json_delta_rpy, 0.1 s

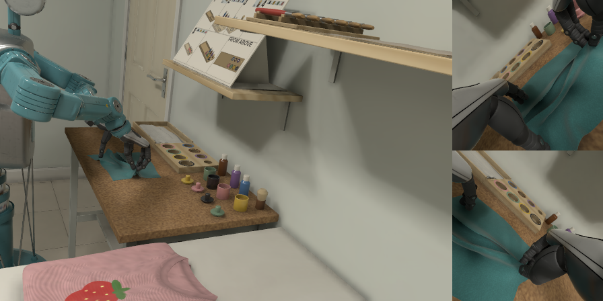R 427 -362 35, -1 0 -100, 100 0 -1, 0, tips 15 43 122, 21 55 125, 4 56 124. L 409 -185 15, 4 0 -100, -100 1 -4, 89, tips 14 4 125, 21 -100 125, 4 -100 125. Base. Camera 5 -1597 563, 50 81 -32, 87 -48 15

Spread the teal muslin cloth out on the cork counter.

{"left": {"grip": 0.77, "thumb": {"thumb_x": 1.5, "thumb_y": 1.3, "thumb_z": 0.4}}}
